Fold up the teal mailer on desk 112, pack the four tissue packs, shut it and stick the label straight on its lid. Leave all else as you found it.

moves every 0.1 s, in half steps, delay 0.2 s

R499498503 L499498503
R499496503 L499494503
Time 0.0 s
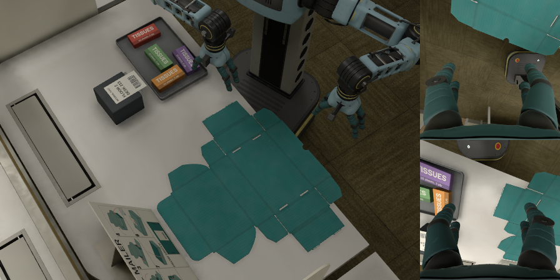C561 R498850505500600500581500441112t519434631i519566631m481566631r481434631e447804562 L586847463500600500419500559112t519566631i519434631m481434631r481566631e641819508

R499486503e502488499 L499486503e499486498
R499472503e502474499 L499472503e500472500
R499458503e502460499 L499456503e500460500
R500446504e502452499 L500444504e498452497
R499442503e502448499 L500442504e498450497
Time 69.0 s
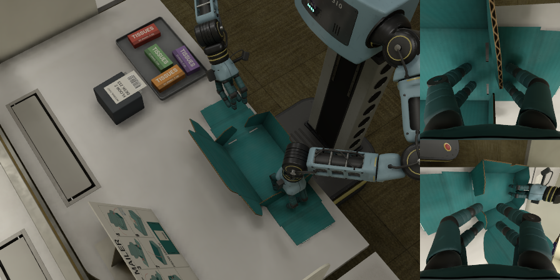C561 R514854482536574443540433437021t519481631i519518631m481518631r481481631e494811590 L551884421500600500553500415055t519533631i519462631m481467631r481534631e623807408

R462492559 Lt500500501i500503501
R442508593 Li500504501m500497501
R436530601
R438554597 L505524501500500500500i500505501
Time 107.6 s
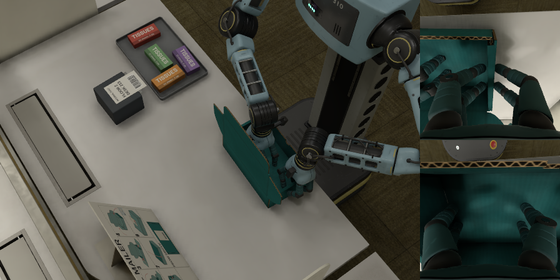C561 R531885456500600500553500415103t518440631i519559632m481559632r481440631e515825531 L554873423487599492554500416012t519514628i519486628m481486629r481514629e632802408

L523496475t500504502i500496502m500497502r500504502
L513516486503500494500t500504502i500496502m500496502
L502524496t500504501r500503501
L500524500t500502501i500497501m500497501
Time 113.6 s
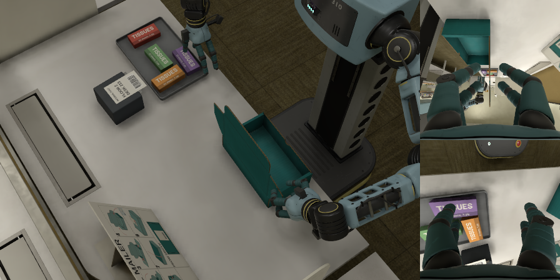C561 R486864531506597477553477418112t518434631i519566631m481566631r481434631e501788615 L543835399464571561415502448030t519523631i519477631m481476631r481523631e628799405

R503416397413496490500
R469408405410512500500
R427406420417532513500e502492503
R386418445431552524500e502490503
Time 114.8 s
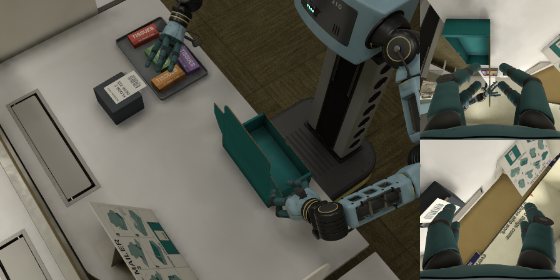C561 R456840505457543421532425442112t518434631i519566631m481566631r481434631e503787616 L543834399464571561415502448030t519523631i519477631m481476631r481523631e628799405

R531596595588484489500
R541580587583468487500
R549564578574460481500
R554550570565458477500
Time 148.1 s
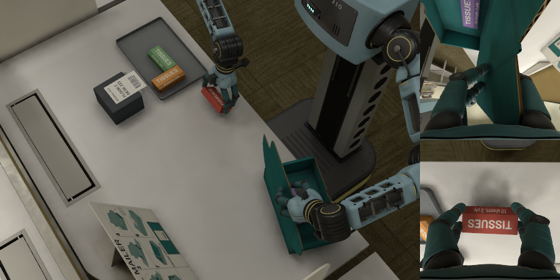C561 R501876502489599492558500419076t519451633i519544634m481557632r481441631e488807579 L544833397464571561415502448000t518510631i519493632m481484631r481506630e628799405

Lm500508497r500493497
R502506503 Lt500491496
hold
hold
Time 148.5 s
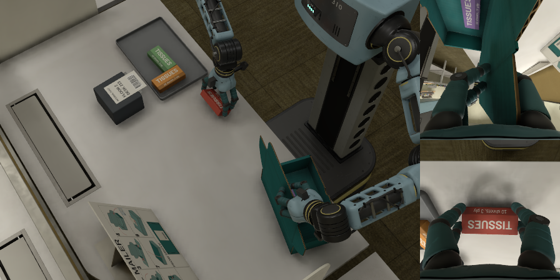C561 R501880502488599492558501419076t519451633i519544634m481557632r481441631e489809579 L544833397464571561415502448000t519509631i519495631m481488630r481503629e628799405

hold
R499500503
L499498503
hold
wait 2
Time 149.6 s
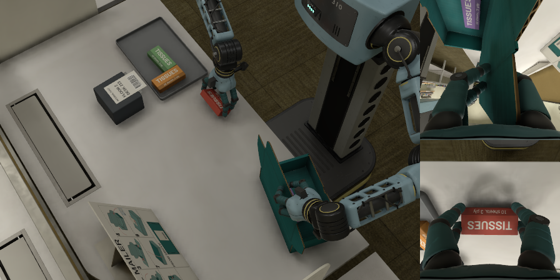C561 R501880502488599492558501418077t519451633i519544634m481557632r481441631e489809579 L543833398464571561415502447000t518509631i519495631m481487630r481503629e628799405

Rt500495499i500508498m500504499 L472498544501488502500
R497498499 L470498549501486502500
R494498497 L469496550498486501500
R490500494 L468496553500486500500
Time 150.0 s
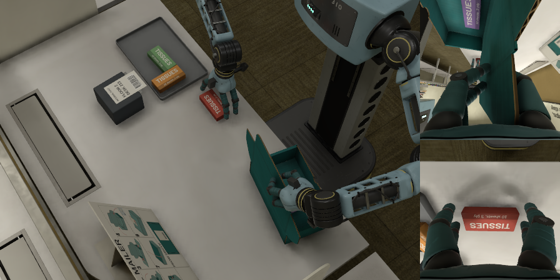C561 R501881502488599492558501418112t519433631i519567631m481566631r481434631e489809579 L538833405459570558419502441000t518509631i519495631m481487630r481503629e630800406

R490500494r500501500 L466498554500486500500
R490500494 L466498554501486502500
R491498496 L466498554501484502500
L468498553501486502500
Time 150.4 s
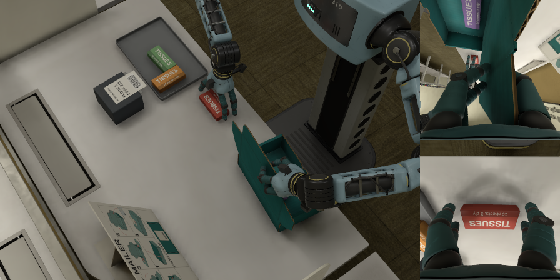C561 R500881501488599492558500418112t519434631i519567631m481566631r481433631e489809578 L533833412455571555423502436000t518509631i519495631m481487630r481503629e630801406

R497498499 L470498549500486500500
R500500500 L473498545500488500500
L475498542500488500500
L480498537501490502500
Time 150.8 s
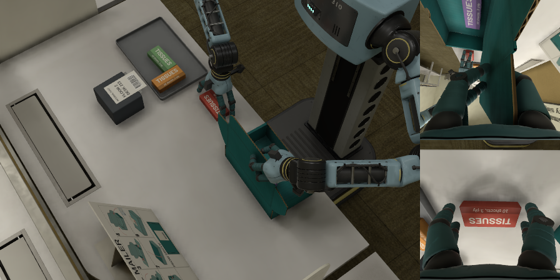C561 R498881500488599492558500418112t519434631i519567631m481566631r481434631e489809578 L527833421451571551429502429000t518509631i519495631m481487630r481503629e629802407

L483496531501492502500
L490496519
hold
hold
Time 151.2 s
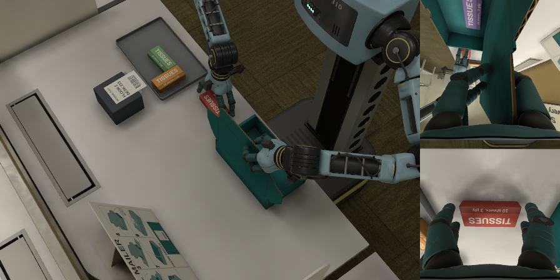C561 R498881500488599492558500418112t519434631i519567631m481566631r481434631e489809577 L522833429447571547435502424000t518509631i519495631m481487630r481503629e627804407

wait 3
L501500502
hold
hold
R497502499500502500500 L503500501t500496498i500507497m500504498r500496498
R495506496500504500500 Lt500499500i500499500m500501500r500501500
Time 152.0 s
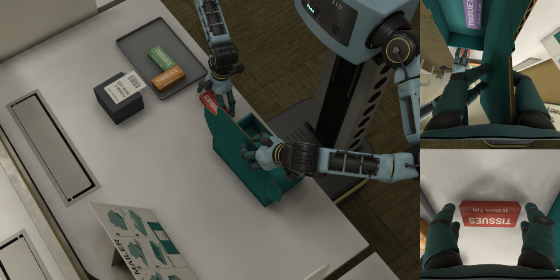C561 R498881500488599492558500418112t519434631i519567631m481566631r481434631e489809577 L521833430447570547435502424000t518509631i519495631m481487630r481503629e626804407

R494508494 L504498500t500502500i500498500m500498500r500502500
R497508495 L503496501t500504500i500496500m500496500r500504500
R498508497498502501500 L503496501t500511499i500486499m500489500r500513500
R498508501 L503496501t500513500i500482500m500487501r500517502
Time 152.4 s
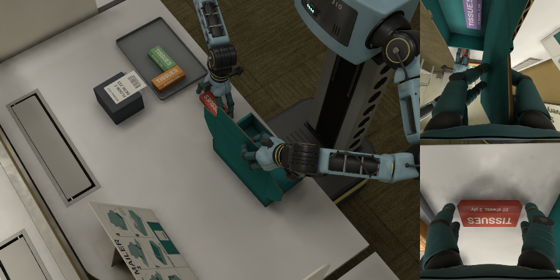C561 R497882500488599493557500418112t519434631i519567631m481566631r481434631e489809577 L521833429447570547435502424001t519510631i519493632m481486630r481505629e627804407

Li500487499m500492500r500515501
Lm500498500r500509501
R501500502 Lm500501500
Li500499500
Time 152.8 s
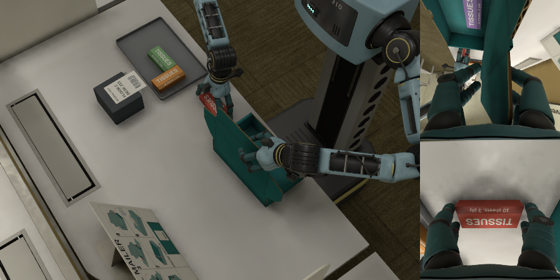C561 R497884499488599492556500417112t519434631i519567631m481566631r481434631e489810576 L522832429447570547435502424030t519523631i519477631m481475631r481521631e627804407

Lr500502500
Rt500505500i500494500m500494500r500505500 L503498498
R501500502 L513496486
Rm500495500r500505500 L527494471
R501502502t500504500i500496500m500495500r500505500 L543494450
Rt500504500i500501500m500495500r500505500 L556494436
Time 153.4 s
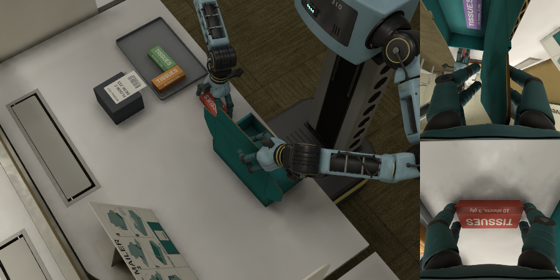C561 R497884499488599492556500417109t519438632i519562631m481562631r481438631e489810576 L522832428447570547435502424032t519524631i519476631m481476631r481524631e627804407

Rt500501500i500497501m500497501r500502501 L564496422
R503492501t500503501i500491502m500492502r500507502 L569498419
R501454502t500507502i500484503m500486503r500513503 L566502421497506499500
R503416498t500509502i500484503m500484503r500516503e482468501 L561506429497512502500
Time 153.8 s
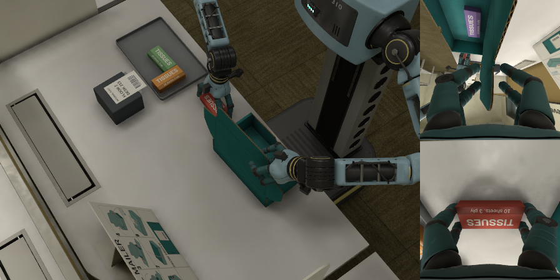C561 R497884499488599492556500417105t519440631i519562631m481560630r481441631e489810576 L531831418446570547435502424032t519524631i519476631m481476631r481524631e635799407

R517400481i500486503m500486503 L556508436497516502500e512486500
R534408460502498499500 L555512439497518502500e503490498
R553424435502496499500 L554512437495520503500
R566438421500494500500 L551512441495518503500e490512499
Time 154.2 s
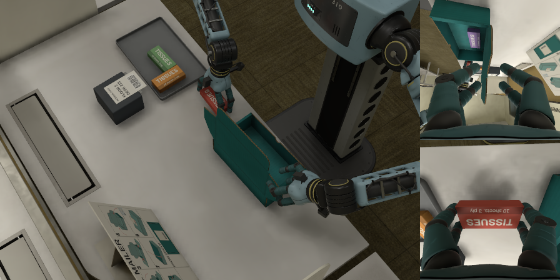C561 R498873498488599492556500417101t519441632i519558632m481557632r481442632e487806576 L541832405448570549431500427032t519524631i519476631m481476631r481524631e641794407

R575452413500494500500 L537506460497512502500
R580466410
R582484409499496498500 L506500499
R584498408497494499500
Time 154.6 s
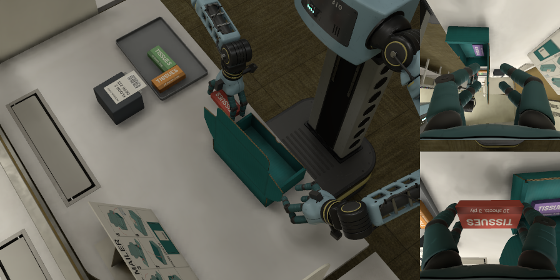C561 R508861485488599492558501419101t519441632i519558632m481557632r481442632e487806561 L550834394452570553424497435032t519524631i519476631m481476631r481524631e641794407

R583508407497494499500
R582512405498494501500
R582512405
R578512411498496501500
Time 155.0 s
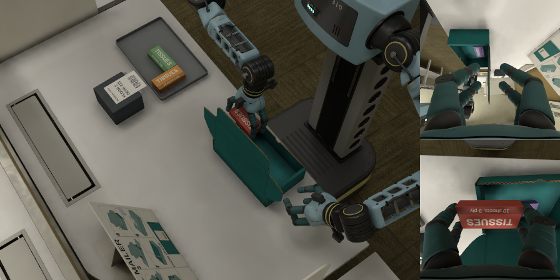C561 R520860471489599492560500420101t519441632i519558632m481557632r481442632e493809541 L551835393453570553424497435032t519524631i519476631m481476631r481524631e641794407

R555508439497496499500
hold
hold
R501500502
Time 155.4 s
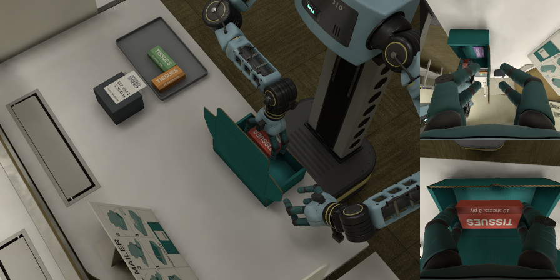C561 R535862453488599492562501422101t519441632i519558632m481557632r481442632e504810524 L551835393453570553424497435032t519524631i519476631m481476631r481524631e641794407

hold
hold
hold
R499534503
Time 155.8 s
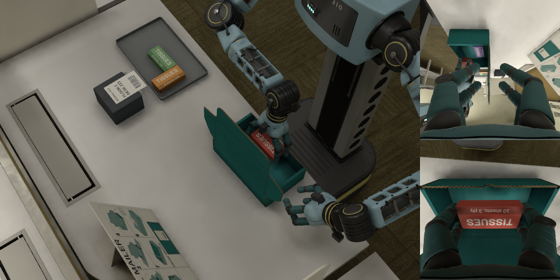C561 R536862452489599491563500422101t519441632i519558632m481557632r481442632e505810524 L551835394453571553424497435032t519524631i519476631m481476631r481524631e641794407

R499570503
R499594503
R502592503e521524500
R502576503
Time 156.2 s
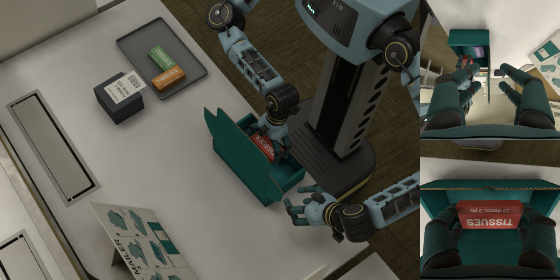C561 R536868452489599491563500422101t519441632i519558632m481557632r481442632e506812524 L551835393453570553424497435032t519524631i519476631m481476631r481524631e641794407

R502552503
R501528502
hold
hold
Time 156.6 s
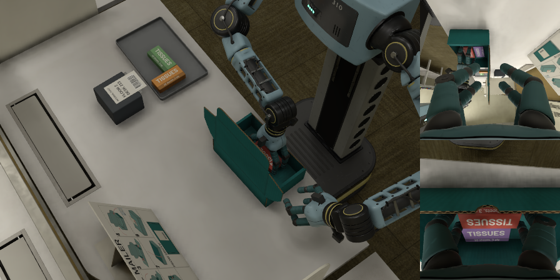C561 R537882452489599492563500422101t519441632i519558632m481557632r481442632e509815525 L551835393453571553424497435032t519524631i519476631m481476631r481524631e641794407

hold
Rt500506502i500491502m500491502r500511502
Rt500502501i500497501m500497501r500504501
R499498503t500499500i500501500m500501500r500499500
R499490503t500497500i500503500m500503500r500497500
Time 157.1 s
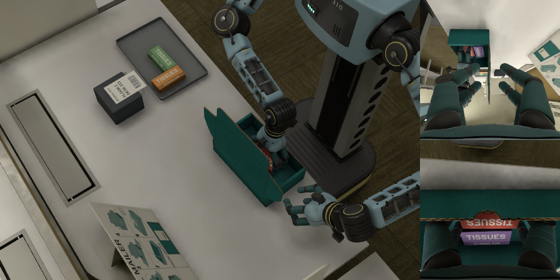C561 R537883452489599491563500422102t519441632i519559632m481558632r481441631e510816525 L551835393453570553424497435032t519524631i519476631m481476631r481524631e641794407

R499452503t500495500i500504500m500505500r500495500
R501418502t500495500i500505500m500506500r500494500
R501424502r500496500
R500458504
hold
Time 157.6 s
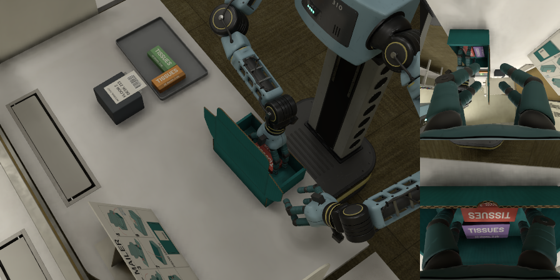C561 R536877451489599491563500422112t519435631i519563632m481563632r481436631e508814525 L551835393453570553424497435032t519524631i519476631m481476631r481524631e641794407

hold
R501498502
R497494506500502500500t500506500i500494500m500494500r500506500
R476470523500516500500t500512500i500488500m500488500r500512500
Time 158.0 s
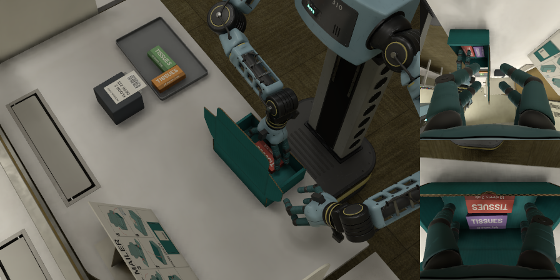C561 R536871452489599491563500422112t519434631i519566632m481566631r481434631e507812524 L551835393453570553424497435032t519524631i519476631m481476631r481524631e641794407

R451446547500530500500
R430442567500540500500t500510499i500490499m500490499r500511499
R421454580500544500500t500510499i500490499m500490499r500511499
R417476589500546500500t500510500i500490500m500490500r500511500
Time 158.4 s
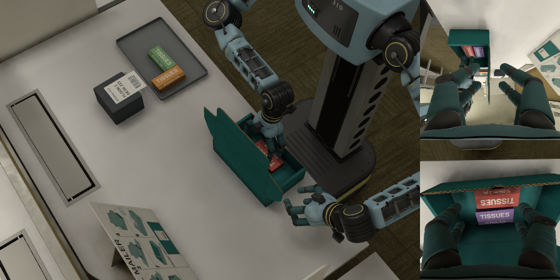C561 R531866456488599492554500416093t519445632i519555632m481555632r481445631e503812527 L551835393452570553424497435032t519524631i519476631m481476631r481524631e641794407

R416494594503548501500t500503500i500496500m500496500r500505500e454498589
R413504598503548501500t500507500i500490500m500490500r500511500
R414506600503546501500t500501500i500499500m500499500r500502500
R414508600501546502500t500506500i500493500m500493500r500507500
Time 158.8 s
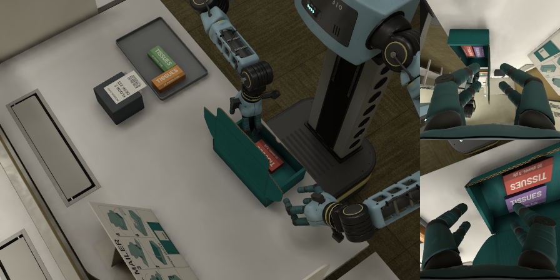C561 R519862469487599495532499405075t519455631i519546631m481546631r481455631e494811542 L551835393452570553424497435032t519524631i519476631m481476631r481524631e641794407

R414506600501546502500t500499500i500501500m500501500r500498500
R414508600502546499500t500499500
R414506600502546499500
R414508600502546499500
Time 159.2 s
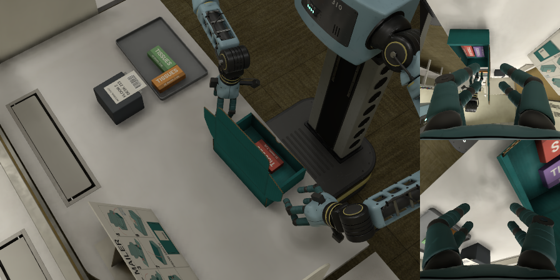C561 R502863488486599499501499400067t519458631i519541631m481542631r481459631e489811560 L551835393452570553424497435032t519524631i519476631m481476631r481524631e641794407

R413506598501546502500
R416506599501546502500
R415506597501546502500e506464584
R415506597501546502500
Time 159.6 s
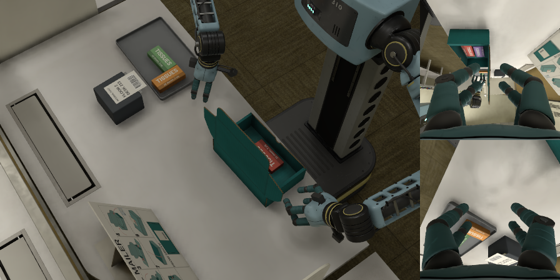C561 R486864505487599503473500404070t519457631i519543631m481543631r481457631e488808578 L551835393452570553424497435032t519524631i519476631m481476631r481524631e641794407

R413506598500544500500
R415506597500544500500
R414508600500546500500 L501498502
R415510597501546502500
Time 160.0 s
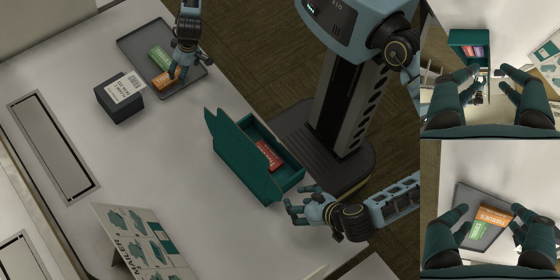C561 R471866522488599507448500415070t519457631i519543631m481543631r481457631e490801592 L551835394452570553424497435032t519524631i519476631m481476631r481524631e641794407

R416518592501544502500
R428540576501538502500
R443556558501530502500
R467548535
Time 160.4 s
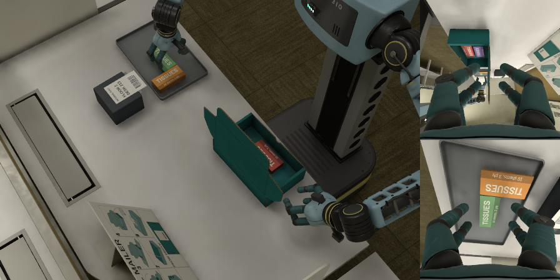C561 R456868539491599510427500432070t519457631i519543631m481543631r481457631e493797601 L551834394453571553424497435032t519524631i519476631m481476631r481524631e640794407

R487526517501508502500
hold
R503500501
hold
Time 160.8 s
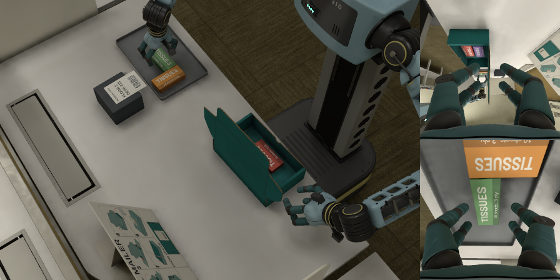C561 R450875545492599511420500440070t519457631i519543631m481543631r481457631e493798601 L550835394453571553424497435032t519524631i519476631m481476631r481524631e640794407

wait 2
R505504501500496500500
R510512501500494500500
R508520502500494500500
R504526500
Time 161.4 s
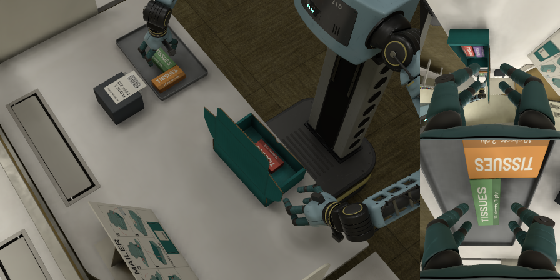C561 R451876544491599512420500440070t519457631i519543631m481543631r481457631e493798601 L551835393453571553424497435032t519524631i519476631m481476631r481524631e640794407

R503530501
R503530501
R501522502
R501510502
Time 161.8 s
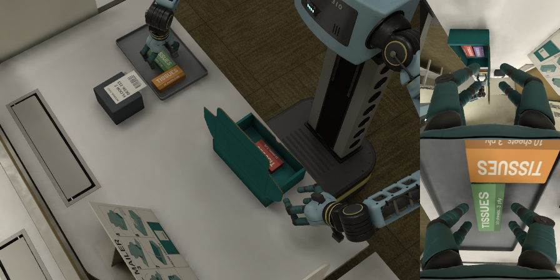C561 R451880544491599511422500438070t519457631i519543631m481543631r481457631e494800600 L551835394453571553424497435032t519524631i519476631m481476631r481524631e640794407

hold
hold
R501500502t500505500i500496500m500496500r500505500
hold
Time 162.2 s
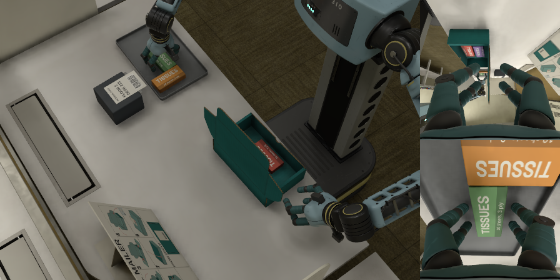C561 R452883544491599511422500438070t519457631i519543631m481543631r481457631e494801599 L551834394453571553424497435032t519524631i519476631m481476631r481524631e640794407

R501502502t500505500i500496500m500496500r500505500
Rt500505500i500496500m500495500r500505500
R501502502t500505500i500496500r500505500
Rt500505500i500495500m500495500r500505500
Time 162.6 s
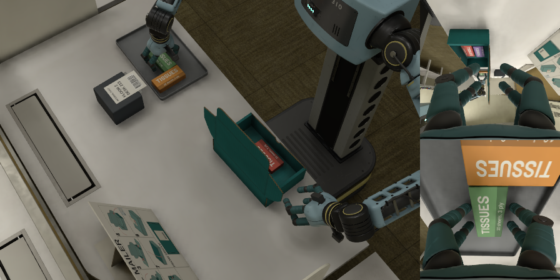C561 R452883545491599511422500438061t519462631i519539631m481539631r481462631e494801600 L551835393453571553424497435032t519524631i519476631m481476631r481524631e640794407

Rt500505500i500495500m500495500r500505500
Rt500505500m500495500r500505500
R501498502t500505500i500495500m500495500r500505500
R500490500t500505500i500495500m500495500r500505500
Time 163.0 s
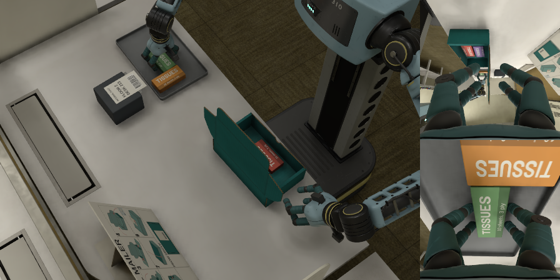C561 R452883545491599511422500438052t519467631i519536631m481535631r481467631e494801599 L551835393453571553424497435032t519524631i519476631m481476631r481524631e640794407

R497454499500498500500t500501500i500499500m500498500r500501500
R499416494500492500500t500504499i500494499m500493499r500506499
R516414472500480500500t500507498i500488497m500488497r500512497
R539434448500468500500t500509498i500485497m500485497r500515497e489484493
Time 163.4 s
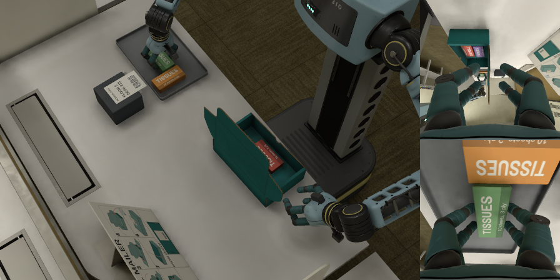C561 R451879544491599511422500437047t519470631i519534632m481533632r481469631e494800600 L550835394453571553424497435032t519524631i519476631m481476631r481524631e640794407

R562460423500462500500r500514497
R577476410500458500500i500487498
R586484405499458498500
R589486406499458498500
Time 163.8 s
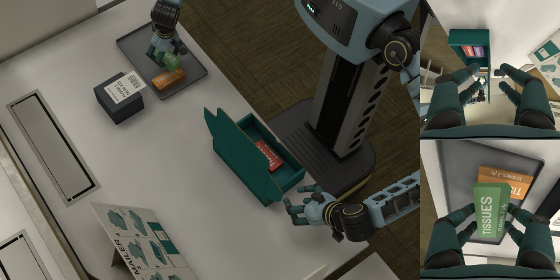C561 R458868535489599509435500424044t519472631i519532631m481531631r481471631e492797600 L551834394453571553424497435032t519524631i519476631m481476631r481524631e640794407

R589486406499458498500
R589486406500458500500
R588486404500458500500
R588486404500458500500
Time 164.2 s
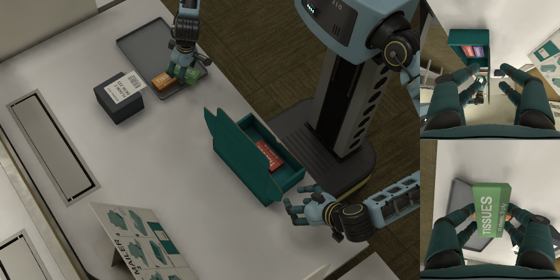C561 R471866520487599507454500411044t519472631i519532631m481531631r481471631e490802591 L551835393453571553424497435032t519524631i519476631m481476631r481524631e640794407

R589484406499458498500e491522408
R589486406499458498500
R589484406499456498500
R589486406499456498500
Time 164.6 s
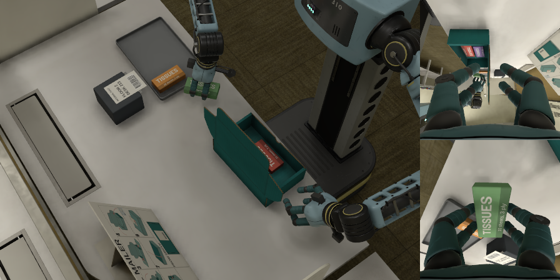C561 R489863500486599503481500402044t519472631i519532631m481531631r481471631e488807577 L551835393453571553424497435032t519524631i519476631m481476631r481524631e640794407

R589486406500458500500
R587486407498458501500
R583492404497458499500
R580500399497458499500
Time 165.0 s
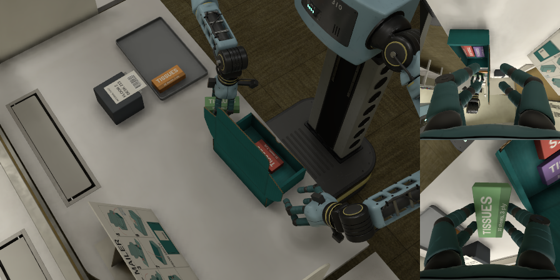C561 R502861485486599500504501400044t519472631i519532631m481531631r481471631e489810559 L551835393453571553424497435032t519524631i519476631m481476631r481524631e641794407

R577506396499458498500
R577508396499458498500
R577508396497458499500e554484400
R577508396497458499500
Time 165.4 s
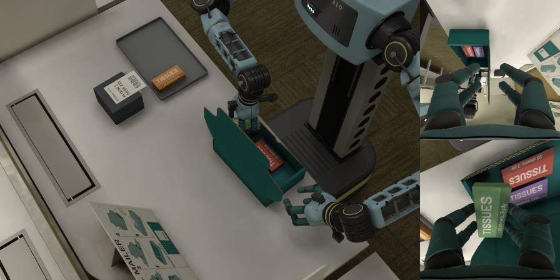C561 R516861467486599497529501404044t519472631i519532631m481531631r481471631e495811540 L551835393453571553424497435032t519524631i519476631m481476631r481524631e641794407

R575508397497458499500
R571508402497460499500
R549506433497472499500
R525502467
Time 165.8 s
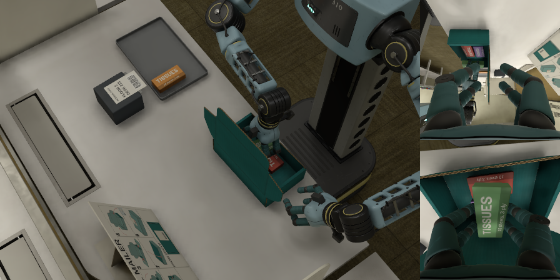C561 R532863446488599494555501417044t519472631i519532631m481531631r481471631e506808522 L551835393453571553424497435032t519524631i519476631m481476631r481524631e641794407

hold
hold
hold
R499498503498500501500
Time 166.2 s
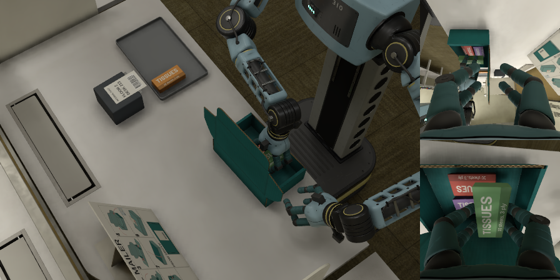C561 R536863439489599492563501422044t519472631i519532631m481531631r481471631e513806515 L551835393453570553424497435032t519524631i519476631m481476631r481524631e641794407

hold
R497504502
R492516502
R492538502
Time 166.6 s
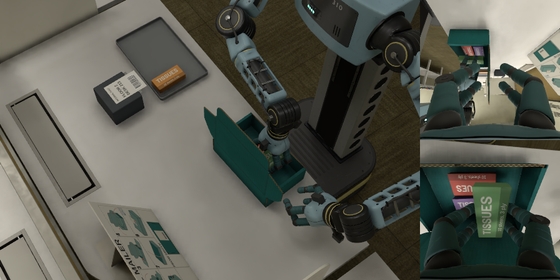C561 R536863439489599491563500422044t519472631i519532631m481531631r481471631e513806515 L551835393453570553424497435032t519524631i519476631m481476631r481524631e641794407

R495564503
R499572503
R499562503
R502540503
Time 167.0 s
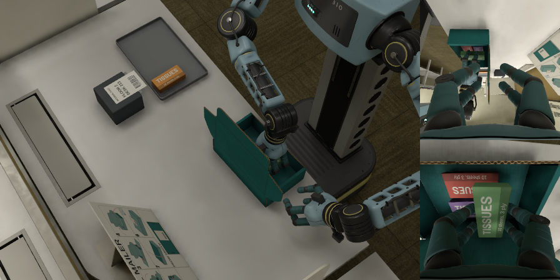C561 R535871439489599491563500422044t519472631i519532631m481531631r481471631e514808515 L551835393453571553424497435032t519524631i519476631m481476631r481524631e641794407

hold
hold
R499500503
hold
